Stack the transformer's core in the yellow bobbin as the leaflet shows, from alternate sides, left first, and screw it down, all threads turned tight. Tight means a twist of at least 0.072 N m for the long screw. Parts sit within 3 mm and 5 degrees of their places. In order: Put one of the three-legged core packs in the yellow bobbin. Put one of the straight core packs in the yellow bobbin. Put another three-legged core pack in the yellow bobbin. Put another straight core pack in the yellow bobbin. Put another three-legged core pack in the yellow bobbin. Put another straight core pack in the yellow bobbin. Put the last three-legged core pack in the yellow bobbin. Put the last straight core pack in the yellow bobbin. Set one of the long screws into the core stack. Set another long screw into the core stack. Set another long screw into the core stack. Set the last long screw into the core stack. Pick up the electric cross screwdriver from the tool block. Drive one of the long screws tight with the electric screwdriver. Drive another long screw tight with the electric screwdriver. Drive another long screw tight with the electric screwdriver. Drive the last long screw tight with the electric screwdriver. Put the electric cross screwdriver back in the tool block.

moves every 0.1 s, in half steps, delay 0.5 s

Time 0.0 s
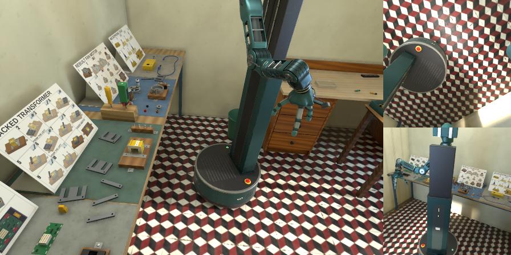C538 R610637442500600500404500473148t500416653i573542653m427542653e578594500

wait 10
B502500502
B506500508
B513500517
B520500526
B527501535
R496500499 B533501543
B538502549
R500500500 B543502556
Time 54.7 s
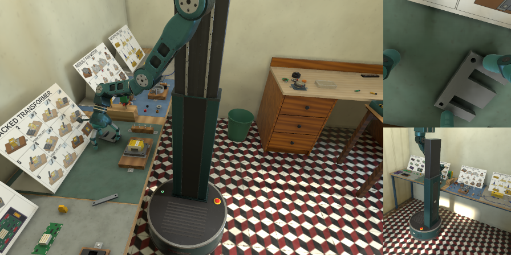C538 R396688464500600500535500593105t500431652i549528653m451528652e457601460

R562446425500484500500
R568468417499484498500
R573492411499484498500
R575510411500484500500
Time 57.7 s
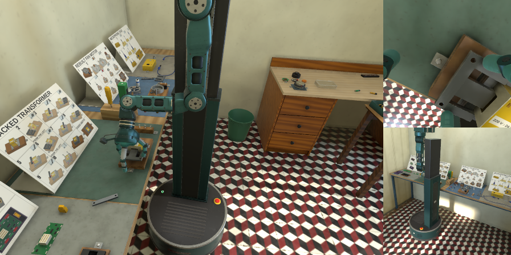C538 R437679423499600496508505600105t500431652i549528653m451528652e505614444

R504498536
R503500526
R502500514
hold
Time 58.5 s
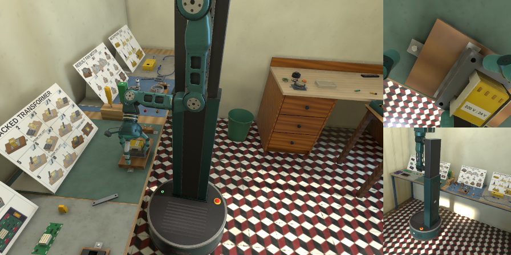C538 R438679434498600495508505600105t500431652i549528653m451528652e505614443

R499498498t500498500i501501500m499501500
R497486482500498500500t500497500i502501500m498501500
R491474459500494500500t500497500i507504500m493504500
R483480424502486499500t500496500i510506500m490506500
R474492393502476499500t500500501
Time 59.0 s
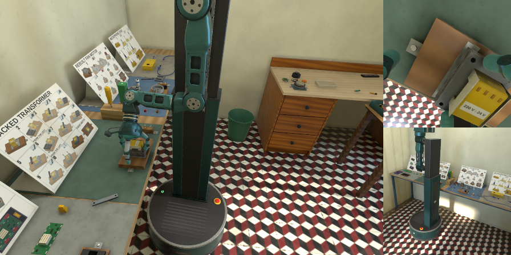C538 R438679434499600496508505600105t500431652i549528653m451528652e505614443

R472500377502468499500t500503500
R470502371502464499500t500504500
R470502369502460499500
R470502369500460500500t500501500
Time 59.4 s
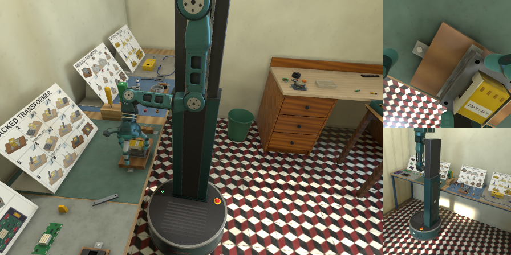C538 R438677430499600496506504600111t500428652i551530653m448530653e505614443

R473500373500464500500
R475502380500470500500
R480510406498480501500
R487516437498488501500
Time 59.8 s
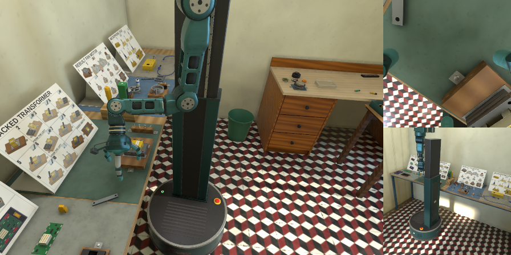C538 R432676406500600499486501599122t500429653i559534653m440534653e493614442

R494512471
hold
hold
R501500502
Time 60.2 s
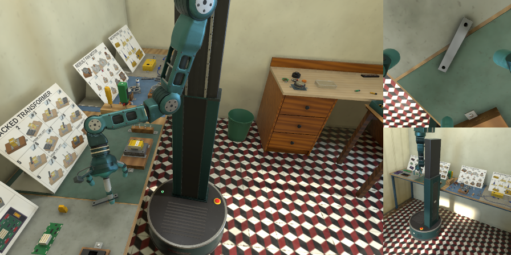C538 R426677377500600501459499591122t500430652i559534653m440534653e473608426

R500506500
R498530501
R498552501
R499556502
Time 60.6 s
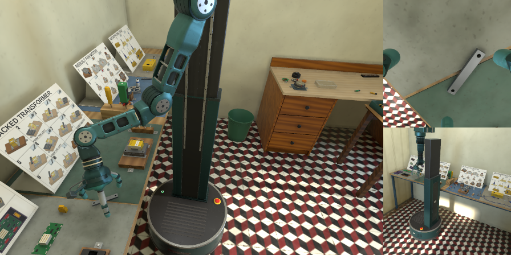C538 R425679372500600501456499590122t500430653i559534653m440534653e471606423

R498546501
R500526500
hold
hold
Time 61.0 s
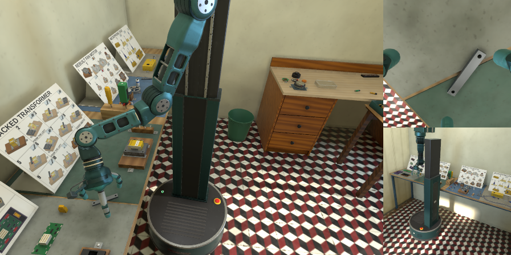C538 R425681372500600500456500590122t500430653i559534653m440534652e470606423

R500500500
hold
hold
R500500500i491495500m510494500
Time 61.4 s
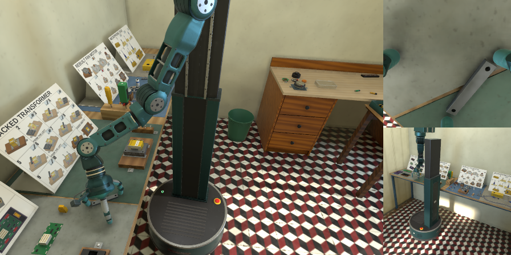C538 R425691372500600500456500590122t500430653i559534653m440534652e466603420

Ri486492501m514492501
Ri487492500m514492500
Ri487493499m515491499
Ri484491499m518490499
Ri483490498m517490498
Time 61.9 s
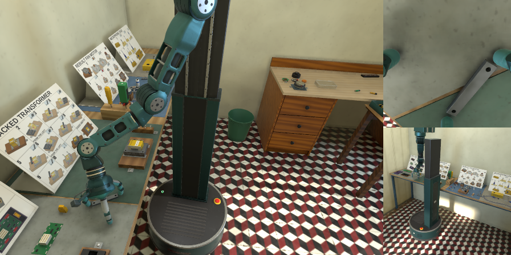C538 R425691372500600500456500590122t500430653i559534653m440534652e466603420

hold
hold
hold
R502496501
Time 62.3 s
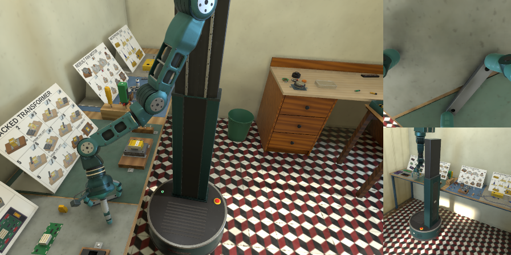C538 R424690372500600500456500590105t500430653i549528653m451528652e466603420

R501482504
R501460510499504498500
R504436522498506501500
R511414539500510500500
R513402554500514500500
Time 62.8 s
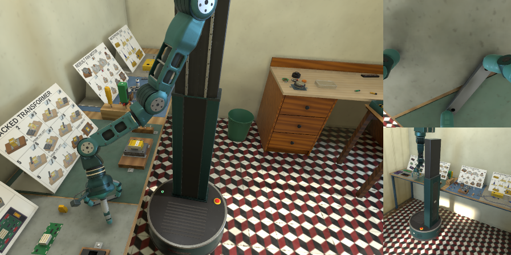C538 R425690372499600500456499590105t500430653i549528653m451528652e466603420

R515408575500520500500
R520428594502522499500
R522458610501524498500
R523482620501526498500
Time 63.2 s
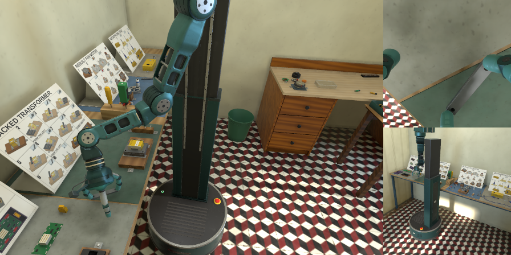C538 R425680375500600499459500591105t500430653i549528653m451528652e471607425

R525496626502526499500
R527500625502526499500
R526502624502524499500
R524504624502524499500
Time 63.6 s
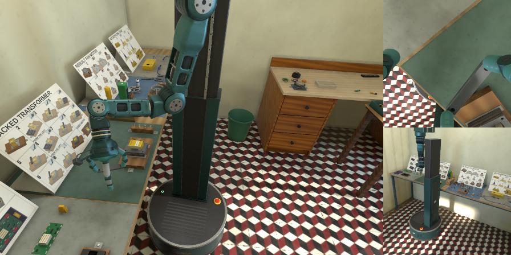C538 R429663392499600499472500596105t500430653i549528653m451528652e482612435

R524518622504522499500
R523534614504518499500
R518552593502514499500
R513564569502510499500
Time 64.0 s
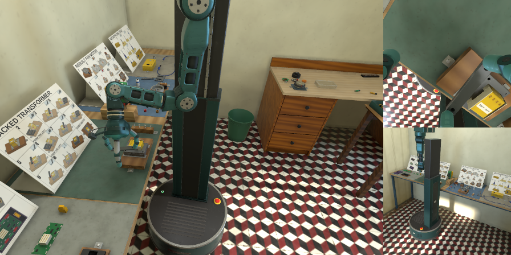C538 R434662417500600499490501600105t500430653i549528653m451528652e495614443

R507562542
R503550520
R502528506
hold
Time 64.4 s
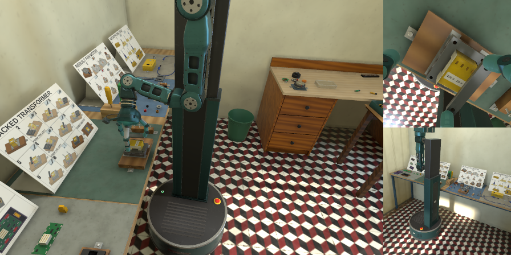C538 R438666442500600499505501600105t500430653i549528653m451528652e503614443

hold
hold
R497502490
R497504482
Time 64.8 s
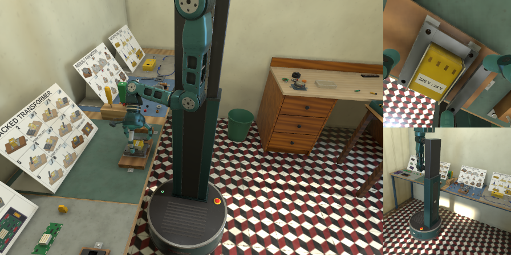C538 R440678449500600499508501600105t500430653i549528653m451528652e502614443

R498504480
R497504482
R498502486
R500502492
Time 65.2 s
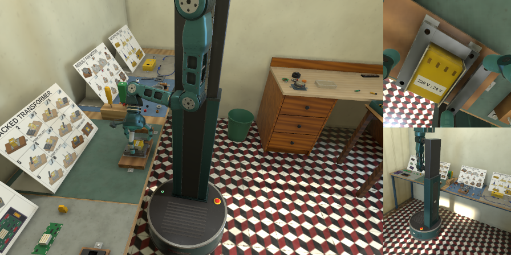C538 R440678449500600500508500600105t500430653i549528653m451528652e503614443

R499502496499500502500
R499502498
hold
hold
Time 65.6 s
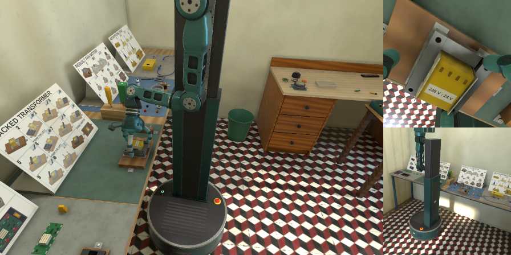C538 R439679445500600500508500600105t500430653i549528653m451528652e503614443

R501500498
hold
hold
Ri496497500m505497500
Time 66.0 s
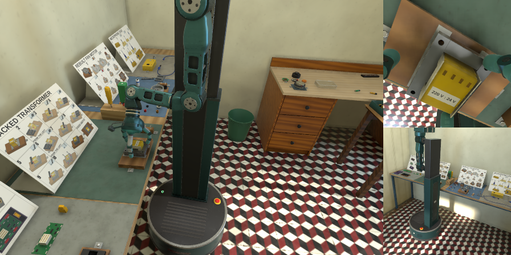C538 R439680444499600499508501600105t500430653i549528653m451528652e504614443

Ri499499500m502499500
Rt500499500i501500500m499500500
R502498499t500498500i501501500m499501500
R502488499t500497500i502501500m498501500
R500476500t500497500i503502500m497502500
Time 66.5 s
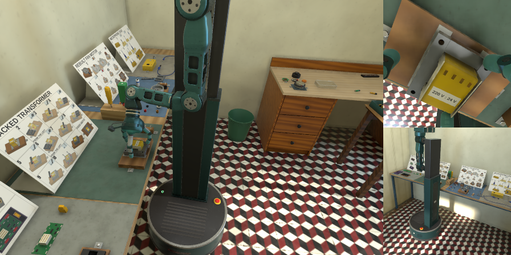C538 R439680444499600499508501600105t500430653i549528653m451528652e504614443

R498466501t500496500i509505500m491505500
R500464500t500499500i509505500m491505500
R500476500t500502500m493504500
Rt500505500
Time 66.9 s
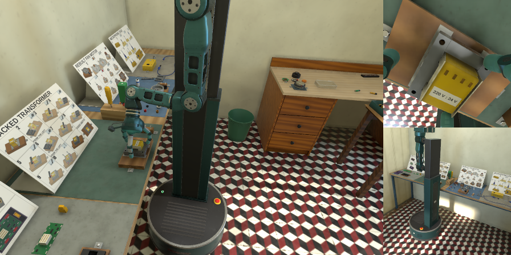C538 R439680444499600499508501600106t500429653i549529653m451528652e504614443

hold
R500500500
R500496500t500505500i498499500m502499500
R500480500t500510500i494496500m507496500
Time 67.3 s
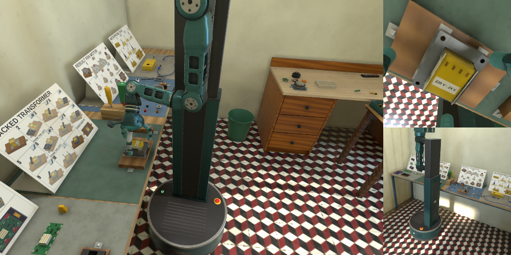C538 R439673444499600499508501600121t500425653i557533653m443533653e505614443

R500462500t500512500i490494500m510494500
R500452500t500509500i490494500m510494500
R500456500t500505500i490494500m510494500
R500474500t500503500i490494500m510494500
R500490500t500504500i490494500m510494500
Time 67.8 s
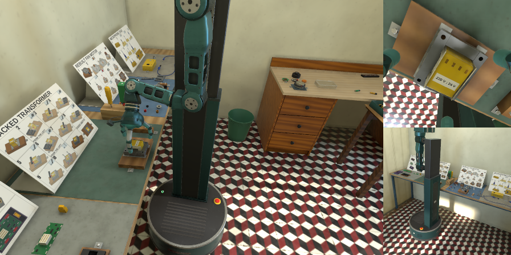C538 R439672444499600499508501600120t500431653i559534653m441534653e505614443

Rt500507500i490494500m510494500
Rt500508500i489494500m510494500
Rt500511500i489494500m511494500
Rt500512500i489494500m511494500
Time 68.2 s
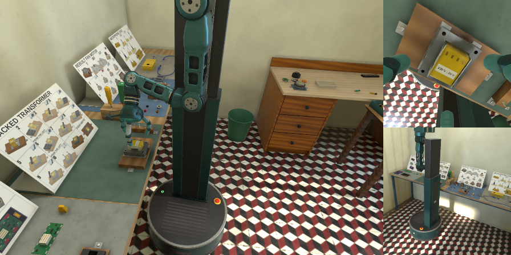C538 R439664444499600499508501600095t500443653i548528653m452528653e504614443

Rt500512500i489494500m511494500
Rt500512500i489494500m511494500 B497500497
Rt500513500i489493500m511494500 B491500493
R501500502t500513500i488493500m511494500 B482500486
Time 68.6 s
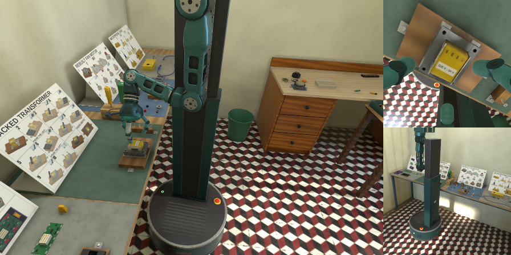C538 R439662444499600499508501600071t500450653i536521653m464521653e504614443

Rt500513500i494497500m510494500 B474500480
Rt500513499i494497499m506497499 B466501473
Rt500504499i495497498m504498498 B459501467
Rt500509496i484491492m514492492 B453502463
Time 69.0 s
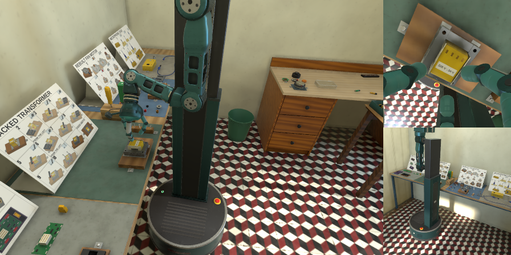C538 R439662444499600499508501600042t500465653i523513653m477513653e504614443

R501500502t500503500i499499500m501499500 B447502459
Rm498501502 B441503455
Rt500501502 B436503452
R501498504500502500500t500506497i491495495m509495495 B432503448
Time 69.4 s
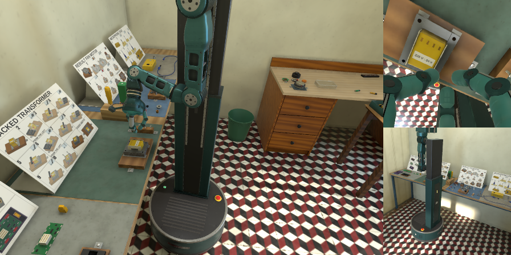C538 R440662457499600500513500599014t500482653i513507653m488507653e505614453

Rt500500501i501500500m499500500 B429503447
R502498501500500500500t500499501 B427504444
R502500499 B426504443
B425504443
